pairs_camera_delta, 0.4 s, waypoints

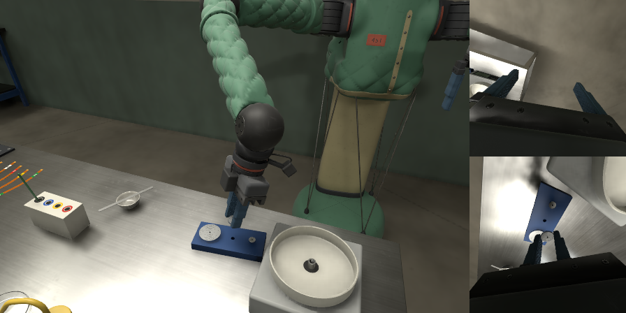R -3 129 611, -23 87 43, 37 49 -79, 24. L 494 -101 574, 1 84 54, 97 13 -22, 110. Camera 524, -1 -85 -53

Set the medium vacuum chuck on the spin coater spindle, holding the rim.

R: position x=+49 y=-30 z=-66 rotation rx=+0.0 ry=-18.9 rz=-11.7 grip=-6 | L: position x=-1 y=+0 z=+0 rotation rx=+0.0 ry=+0.0 rz=+0.1
